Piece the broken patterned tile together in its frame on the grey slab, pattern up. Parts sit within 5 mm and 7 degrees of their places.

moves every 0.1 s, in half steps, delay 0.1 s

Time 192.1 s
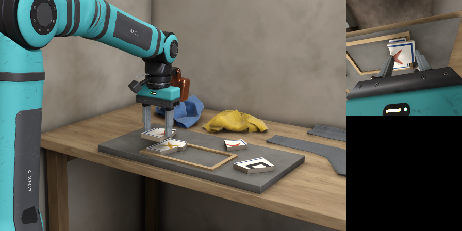C516 R494618619500600501410500544055

R576496436499382498500
R577500436500382500500
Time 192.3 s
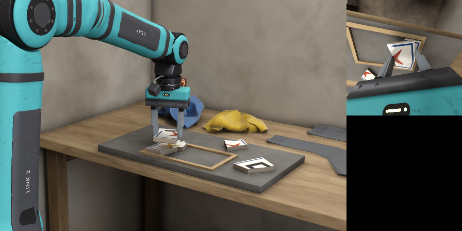C516 R499618615500600500402500519055

R577502436500382500500
R576504437498384500500
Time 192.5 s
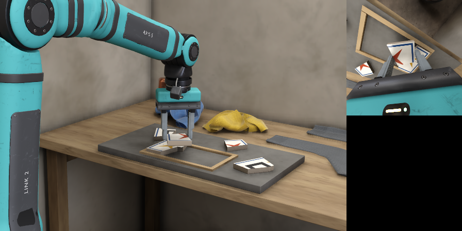C516 R507618609500600501403500477055

R570504441498390499500
R565508446498400499500
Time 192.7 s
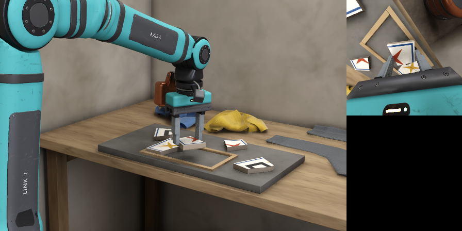C516 R513619604500600501416500446055

R551512456498418499500
R538516468499440499500
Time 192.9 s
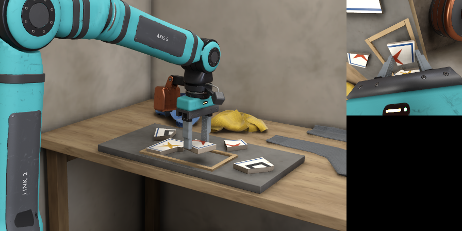C516 R517619600500600500430500429055

R521512481499464498500
hold
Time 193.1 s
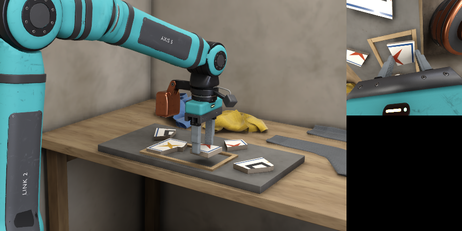C516 R522621597500600500448500414055

hold
hold
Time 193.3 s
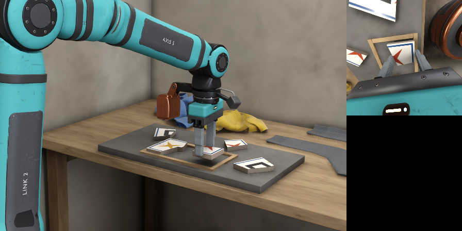C516 R522622596500600500452500412055

hold
R498506501
R496514502
R496522502
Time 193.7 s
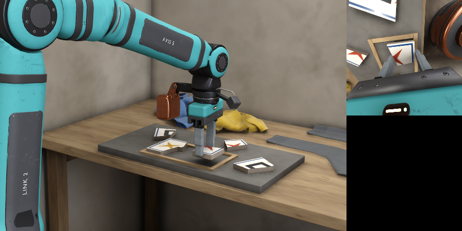C516 R522622596500600500452500412055

R498524501
R499520498503500501500
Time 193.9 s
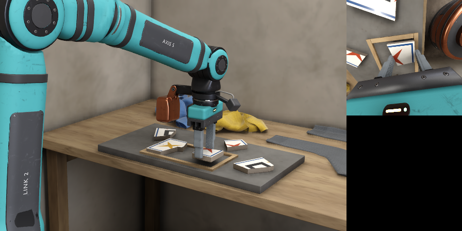C516 R522624597500600500452500412055

R500516496
R500508496
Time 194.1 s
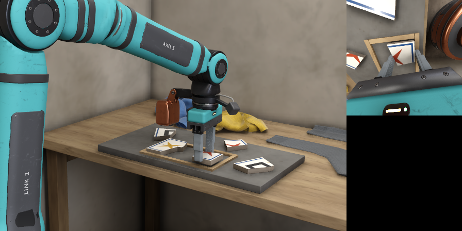C516 R522626597500600500452500412055

R499502498500500500500
hold
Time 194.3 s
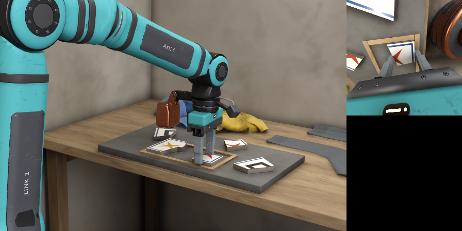C516 R522627597500600501452501412055

R499498498
R499498498
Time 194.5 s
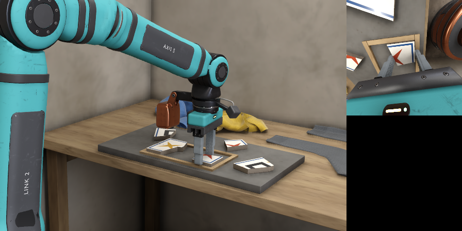C516 R522628597500600500452500412055

hold
R499498498500500500518
hold
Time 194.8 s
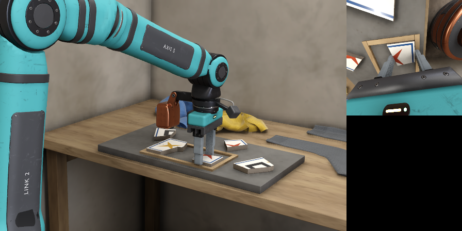C516 R522628596500600500452500412055

hold
hold
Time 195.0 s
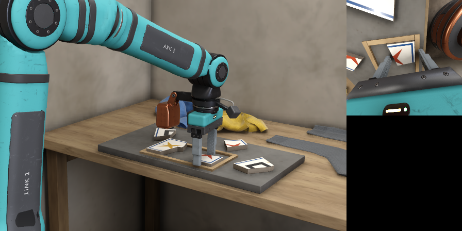C516 R522628596500600500452500412073

R499490498
R499478498
R504466507500506500500
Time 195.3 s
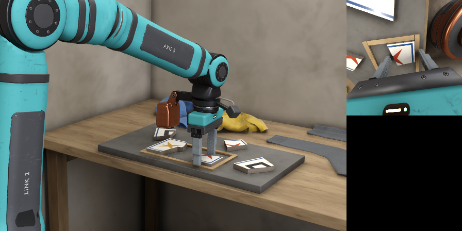C516 R522627596500600500452500412073

R513462520500516500500
R529466544500534500500
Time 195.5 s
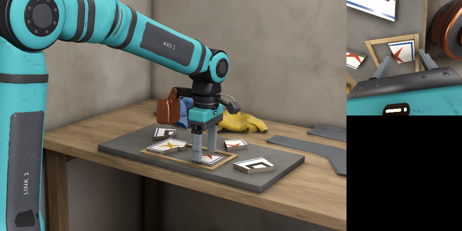C516 R523624597500600500451500413073

R546472566500554500500
R561478589500570500500
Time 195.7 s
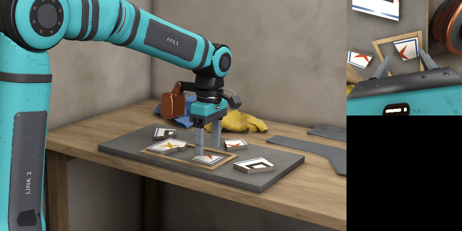C516 R525622601500600500442500418073

R574484605500584500500
R577492612500588500500
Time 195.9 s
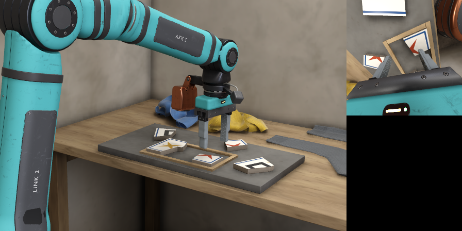C516 R531620608500600500426500432073

R576498607501586498500
R563506592501574498500
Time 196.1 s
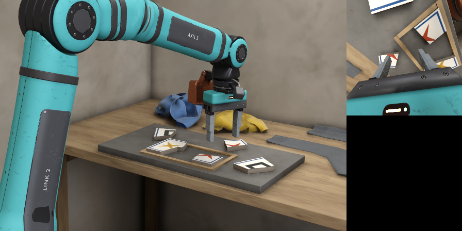C516 R536619616499600500414499448073

R548514569501558498500
R530516545503538499500
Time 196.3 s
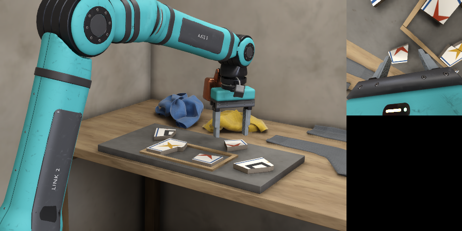C516 R543620626500600500403500474073

R515510524502520498500
hold
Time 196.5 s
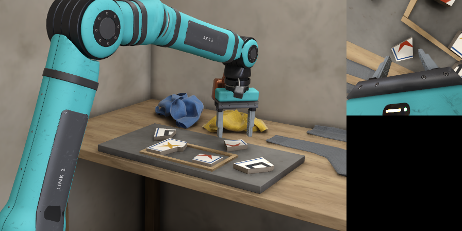C516 R545622630500600500401500485073

hold
R500498500500500500500
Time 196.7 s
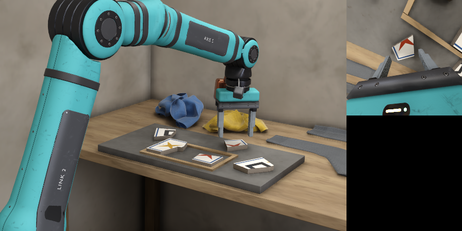C516 R546622630500600500401500487073

hold
R498498498
R498500498
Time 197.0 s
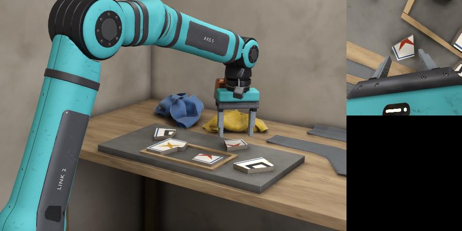C516 R546622630500600500401500487073

R498510498
R498522498
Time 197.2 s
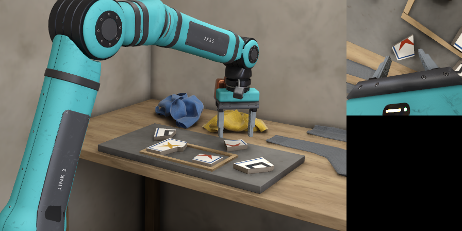C516 R546622630500600500401500487073

R498528498
R500524498
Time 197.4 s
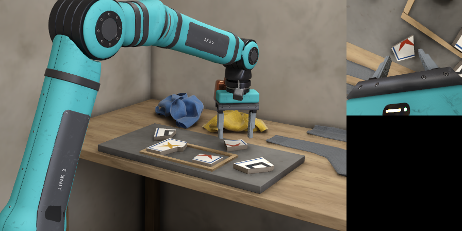C516 R546624630500600500401500487073

R500514500
hold
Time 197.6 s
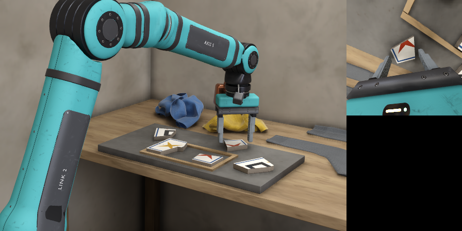C516 R546626630500600500401500487073

hold
R498498498
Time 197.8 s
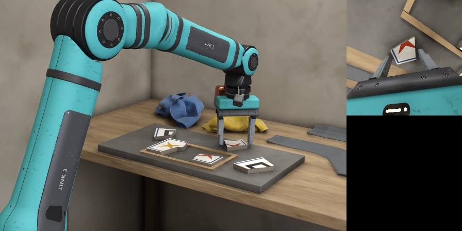C516 R546627630500600500401500487073

hold
R498498498
R498498498500500500460
R498498498500500500460
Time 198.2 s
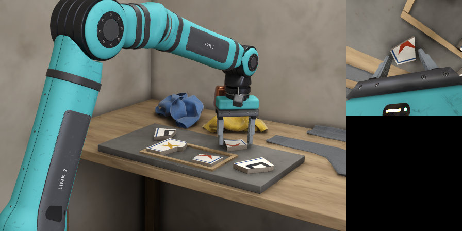C516 R546627630500600500401500487073

R498498498500500500460
R500498500500500500490
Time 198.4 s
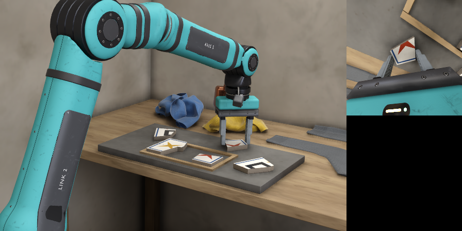C516 R546627630500600500401500487057

R500486500500500500490
R500468500500500500490
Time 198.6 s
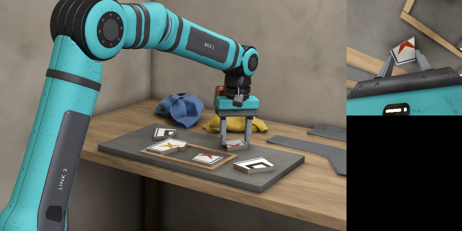C516 R546627630500600500401500487056

R495454491500508500500
R487448478500522500500
